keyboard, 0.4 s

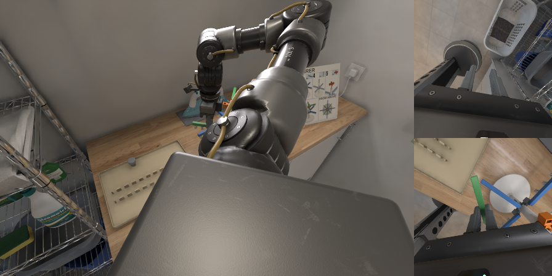R 10 490 550, 0 100 0, 22 0 98, 11. L -362 601 -174, 0 100 0, -70 0 72, 32. Head -74 46. Camera 1625, 0 72 70, 100 0 0

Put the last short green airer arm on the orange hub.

R> d27 r42 w74 x11
